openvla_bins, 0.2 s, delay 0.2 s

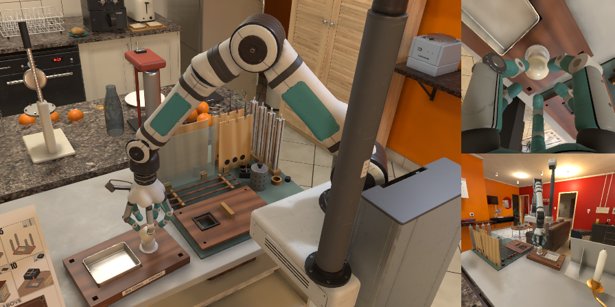R -234 196 1197, -5 85 52, 82 -26 51, 52, tips 0 -34 147, 33 -11 147, 20 27 147, -20 28 147, -33 -11 147. Base. Camera 935, 5 -85 -53

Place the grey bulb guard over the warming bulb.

152 111 146 129 104 113 52 128 130 128 128 128 128 127 126 127 128 129 128 130 129 128 128 128 128
